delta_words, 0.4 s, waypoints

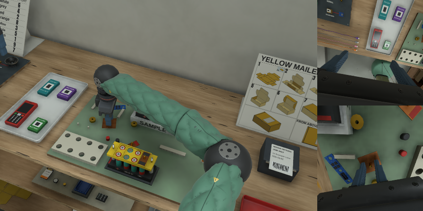R -129 855 804, 0 100 0, -10 0 -100, 22. L -515 578 842, 0 100 0, 94 0 -33, 110. Camera 1689, 5 69 72, 100 -7 0

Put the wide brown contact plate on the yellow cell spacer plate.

R down 2 tipaway 0 close 22 L right 0
